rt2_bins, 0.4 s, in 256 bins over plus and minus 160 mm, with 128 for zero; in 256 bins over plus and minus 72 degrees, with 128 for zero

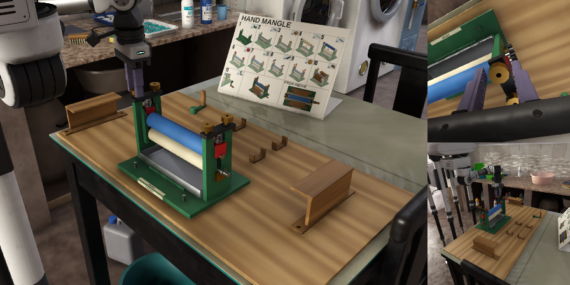R 519 109 220, 0 0 -100, 20 98 0, 35. Base. Camera 5 -724 609, 59 64 -49, 73 -68 0

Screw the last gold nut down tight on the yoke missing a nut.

0 129 128 129 128 127 165 173 128 128 128
